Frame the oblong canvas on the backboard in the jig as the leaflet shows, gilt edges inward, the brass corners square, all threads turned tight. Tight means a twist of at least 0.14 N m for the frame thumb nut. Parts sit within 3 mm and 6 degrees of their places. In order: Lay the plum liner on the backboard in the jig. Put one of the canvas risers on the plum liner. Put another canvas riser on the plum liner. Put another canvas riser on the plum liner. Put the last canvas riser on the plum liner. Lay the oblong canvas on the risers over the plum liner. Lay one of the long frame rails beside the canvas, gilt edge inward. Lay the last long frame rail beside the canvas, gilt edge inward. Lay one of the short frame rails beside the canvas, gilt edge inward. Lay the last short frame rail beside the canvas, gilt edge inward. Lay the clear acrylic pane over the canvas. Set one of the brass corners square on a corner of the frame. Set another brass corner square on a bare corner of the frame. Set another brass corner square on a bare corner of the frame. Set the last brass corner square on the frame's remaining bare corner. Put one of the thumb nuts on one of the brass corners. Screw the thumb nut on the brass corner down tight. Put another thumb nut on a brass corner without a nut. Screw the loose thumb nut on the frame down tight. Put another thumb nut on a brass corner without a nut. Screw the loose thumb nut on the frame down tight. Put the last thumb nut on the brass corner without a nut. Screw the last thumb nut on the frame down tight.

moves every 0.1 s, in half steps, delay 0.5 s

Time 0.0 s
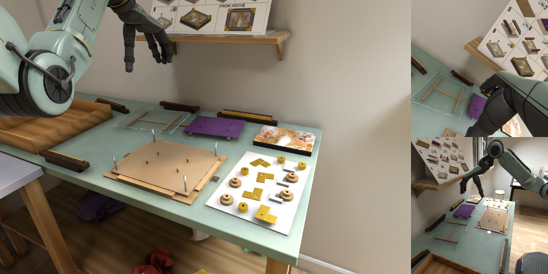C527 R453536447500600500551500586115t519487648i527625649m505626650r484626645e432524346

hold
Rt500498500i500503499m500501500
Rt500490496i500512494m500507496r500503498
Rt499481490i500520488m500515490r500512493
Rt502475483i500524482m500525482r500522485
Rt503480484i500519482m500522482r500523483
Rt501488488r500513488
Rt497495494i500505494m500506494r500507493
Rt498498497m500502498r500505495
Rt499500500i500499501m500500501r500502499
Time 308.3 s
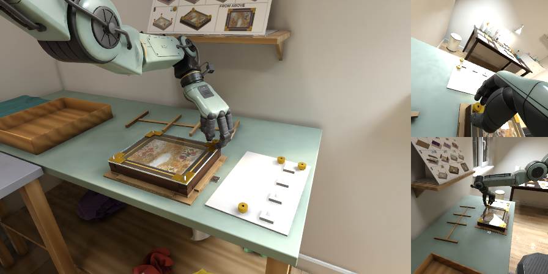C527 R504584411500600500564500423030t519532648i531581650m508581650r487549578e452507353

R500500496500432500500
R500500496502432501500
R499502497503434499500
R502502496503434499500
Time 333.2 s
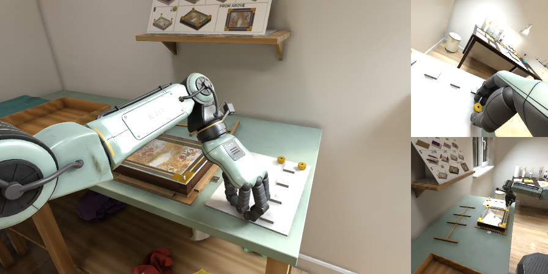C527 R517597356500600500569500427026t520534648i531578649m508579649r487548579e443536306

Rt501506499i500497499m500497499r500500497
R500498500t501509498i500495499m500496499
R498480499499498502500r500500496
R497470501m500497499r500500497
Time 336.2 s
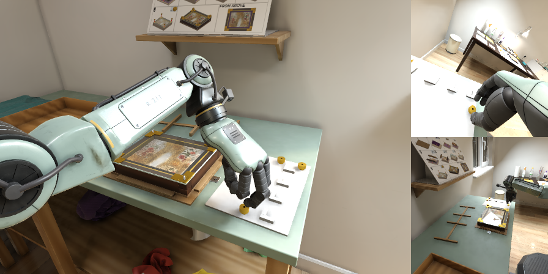C527 R517587357500600500571500430026t519534649i530579650m508579650r487549579e442536306

R500500500500500500500
hold
hold
hold
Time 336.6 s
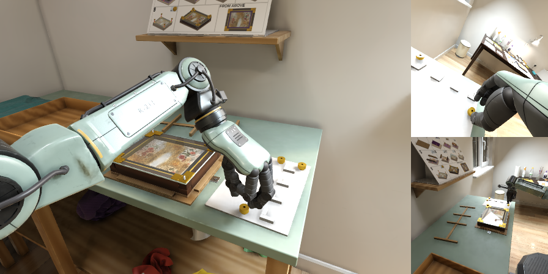C527 R518589355500600500580500440026t519534649i530579650m508579650r487549579e440538301

hold
hold
R500516500
R500534500
R500536500
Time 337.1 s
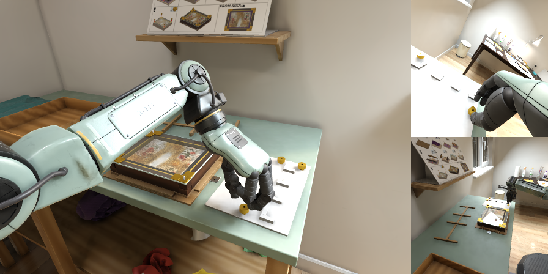C527 R518589355500600500580500441026t519534649i530579650m508579650r487549579e440538301

R500526500
R500514500
hold
hold
Rt500503500i500496500m500497500
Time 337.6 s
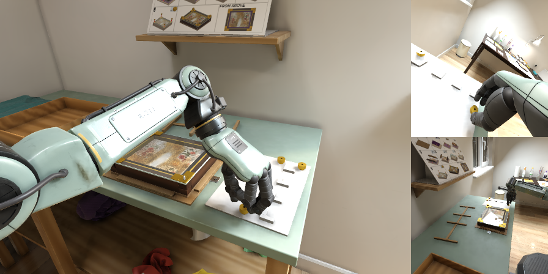C527 R518594355500600500580500440026t519534649i530579650m508579650r487549579e440538301

Rt500505500i500495500m500495500
Ri500495500
Rt500505500i500495500m500495500
Rt500504500i500495500m500495500
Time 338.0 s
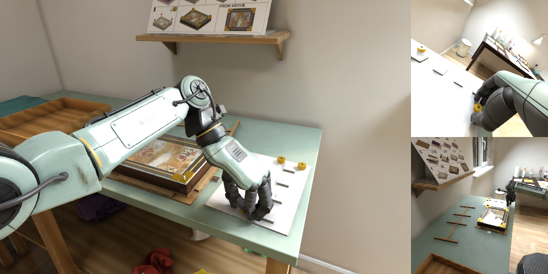C527 R518597355500600500580500440026t519534648i530579650m508579650r487549579e440538301

R500502500t500505500i500494500m500498500
Rt500500499i500494500m500501500
Rt500504499i500498499m500498499
Rt501508497i499498498m500495498r500500498
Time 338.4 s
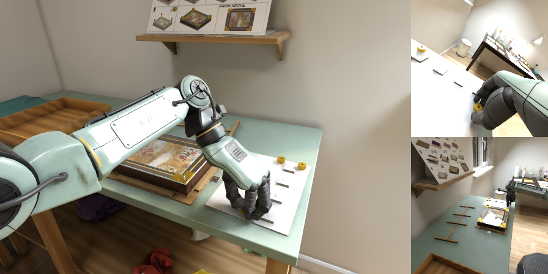C527 R518597356500600500580500440018t520537649i530574650m508574650r487549579e440538301

Rt502513497i499497498m499494498r500500496
R498492499
R497472501500498500500i499495498r500500497
R479456510500494500500t501509497r500500497
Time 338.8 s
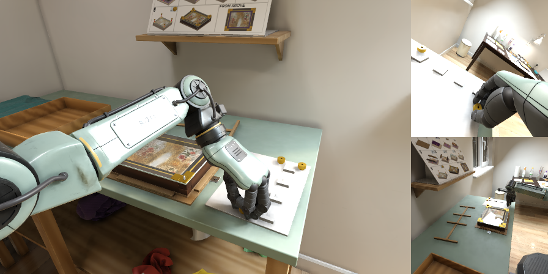C527 R518596356500600500580500440015t519537649i531569651m508573650r487549579e440538301

R449452521500484500500i499494498r500500497
R423454528500478500500r500501497
R411460534500476500500t501509498r500501497
R408466536499474502500
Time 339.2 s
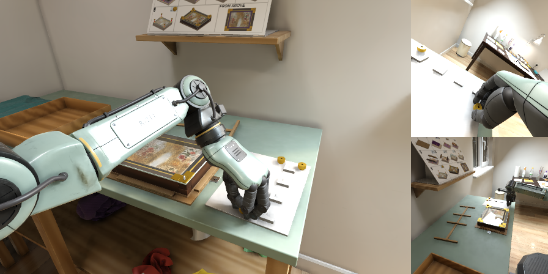C527 R518595355500600500580500441011t520540648i531571650m508571650r487549576e439538301

R408470536499472502500r500501497
R419480531499476502500
R441498524501482503500
R466508514501488503500r500501499
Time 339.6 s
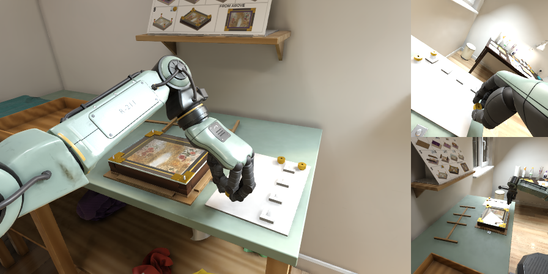C527 R505585361501600500587500451011t519540648i531570650m508571650r487549572e433539297

R487506504
R497502501
hold
hold
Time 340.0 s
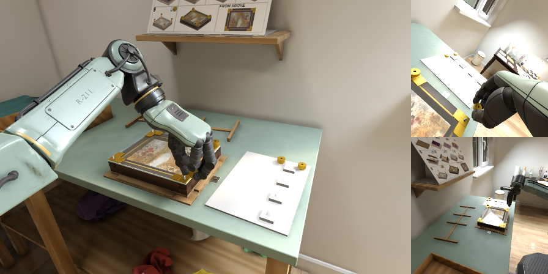C527 R487579368501600500595499468011t519540648i531570650m508571650r487550568e429540294

hold
hold
hold
R502500501
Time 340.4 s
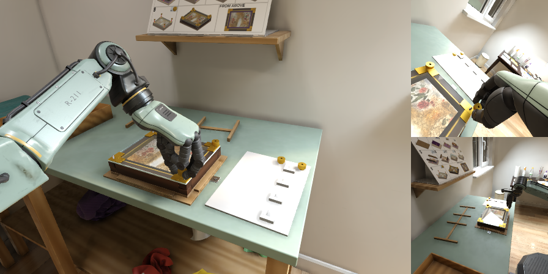C527 R484580369500600500596500472011t519540648i531570650m508571650r487551568e429540293

R502500505
R501502507
R501502507497500501500
R502500505
R502500505
R502504505
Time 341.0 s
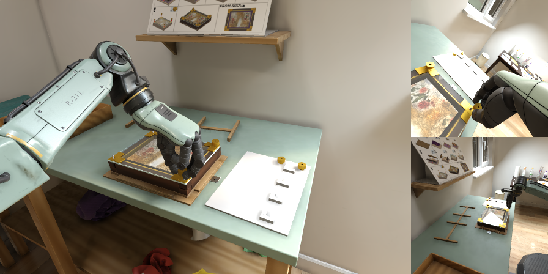C527 R484581370500600500596500472011t519540648i531570650m508571650r487551568e429540294

R501506503
R500508500
R500510500
R500510500
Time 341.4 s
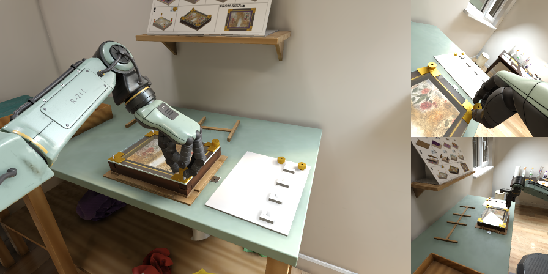C527 R484581371499600499596500472011t519540648i531570650m508571650r487551568e429540296

R500510500
R500508500
hold
hold
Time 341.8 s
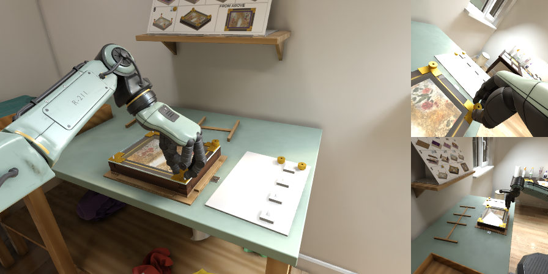C527 R484583372499600499596500472011t519540648i531570650m508571650r487551568e429540296

hold
Rt501505499i499497499m500498499
R500500500501500498500t501500500i500501500m500499500
Rt500499500m500501500
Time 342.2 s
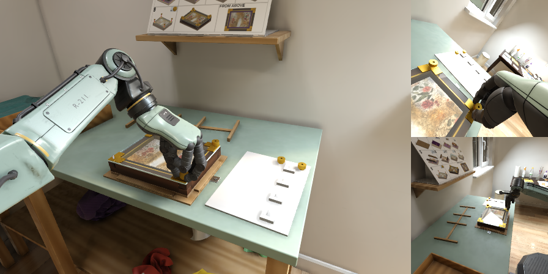C527 R484584371500600499596500472011t519540648i531570650m507571650r487551568e429540295

R498500499501500498500i500501500
R500502500501500498500t500499500i500501500m500501500
R500502500501500498500i500501500m500502500
R503500499t500495500i500505500m500506500r500500501
R505500498t500492500i500509500m500510500r500498505
R507500499t501490500i500512500m500511500r500499506
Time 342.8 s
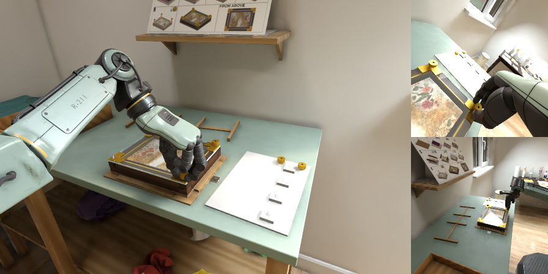C527 R484584371501600499596499472015t519538649i531571650m507572650r487551568e429540295

R505500498t501489500i500512500m501510500r500499507
R506500496t500489500i500511500m501510500r500499506
R506500496t500489500i500511500m500510500r500499505
R507500499t500489500i500511500m500511500r500499503
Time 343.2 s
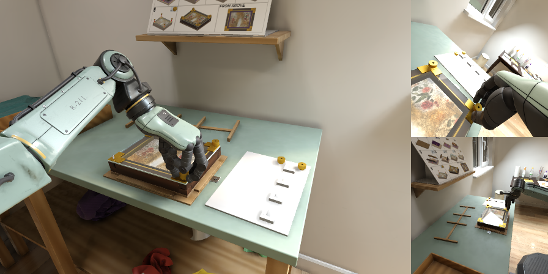C527 R485584371501600500596499472025t519533649i531577650m507578650r487551569e429540294

R507500499t500489500i500511500m500511500
R505500498t500489500i500511500m500511500r500500501
R505500498t500491500i500509500m500509500
R505500498t500495500i500505500m500505500
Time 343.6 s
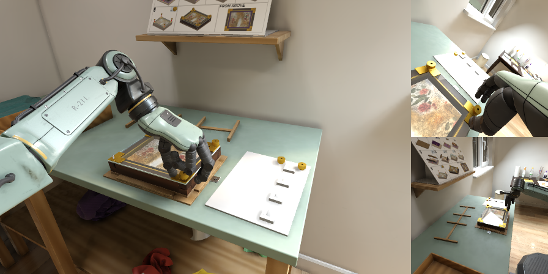C527 R486584371501600500596499472053t519520649i531592650m508592650r487549578e429540294

R505500498
R505500498
R505500498
R506500496
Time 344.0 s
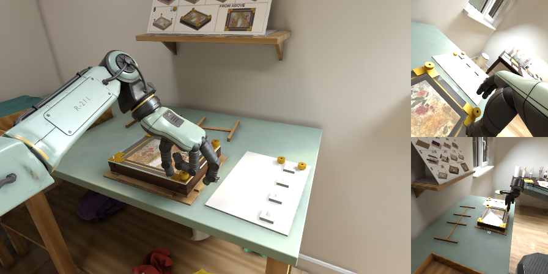C527 R488584371501600500596499472077t519508649i531604650m508605650r487548579e429540294

R508500497
R507500499
R505500498
R505500498
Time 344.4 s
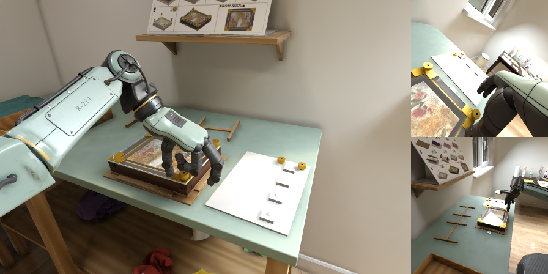C527 R489584370501600500596499472084t519504649i531608650m508608650r487549580e430540294

R505500498
R505500498
R505500498
R507500499
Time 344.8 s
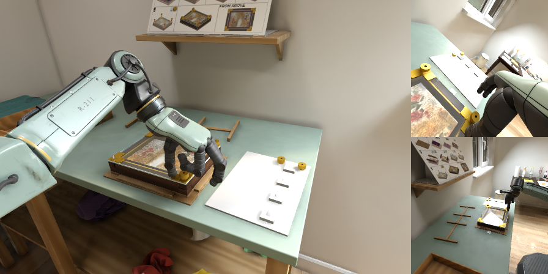C527 R490584370501600500596499472084t519504649i531608650m508608650r487549580e430540294

R512500499
R516500504
R520500510
R524500510t501504500
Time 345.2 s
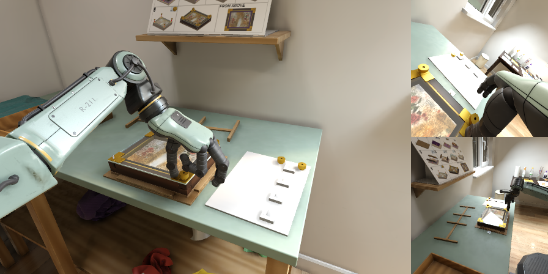C527 R492584369501600500596499472084t519504649i531608650m508608650r487549580e430540294

R526498506t502506500
R524498496t502509501
R521500486t500510501
R513500478t497511501
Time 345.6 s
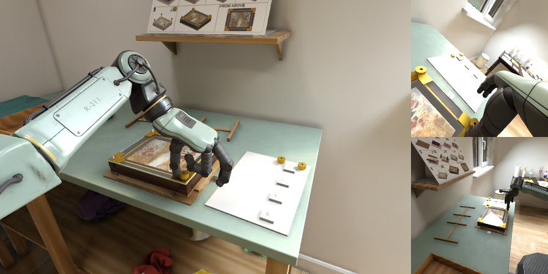C527 R495585370501600500596499472088t518500648i531608650m508608650r487549580e431540296

R505500471t494511500
R496500473t491507500
R488502476498498499500t487505500
R479504480t485498499
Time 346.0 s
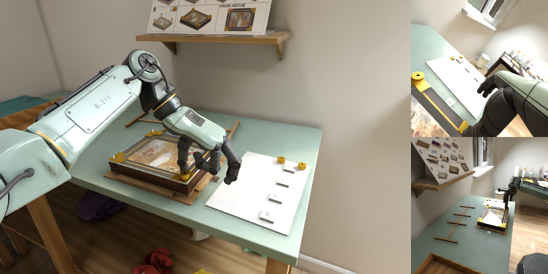C527 R499584370501600500596499472088t525500648i531608650m508608650r487549580e432539297

R473504491t489493499
R473502504t493489499
R478500513t498488500
R487502521t502489500
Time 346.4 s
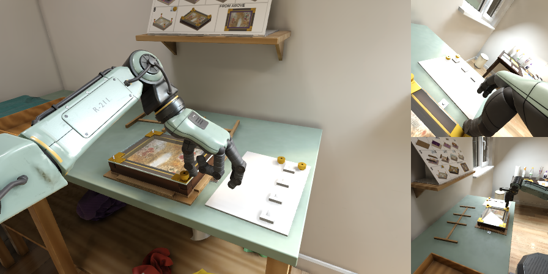C527 R500584366502600500596498471073t524516649i531608650m508608650r487549580e431540294

R495500522t505493500
R505500521t507496500
R513500518t507500500
R519500512t507503501
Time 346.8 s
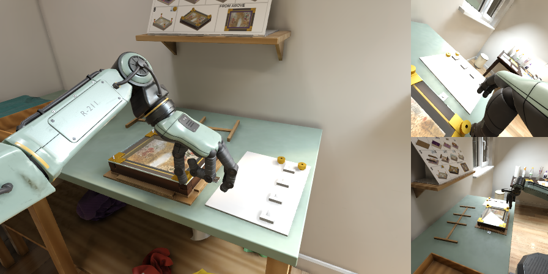C527 R494584366502600500596498472081t511508648i531608650m508608650r487549580e429540292

R522500505t505504501
R522500496t503506501
R521500486t501508501
R513500479t498509501
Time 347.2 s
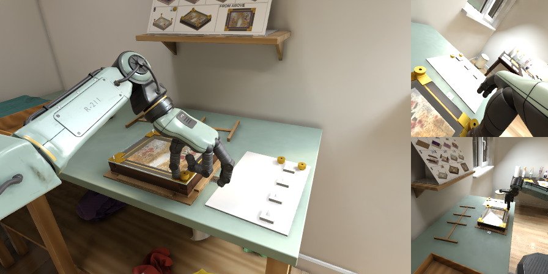C527 R495585370502600499596498472090t515499648i531608650m508608650r487549580e430540295

R505500473t495509500
R496500473t493506500
R488502474t489507500
R479502478t487504500
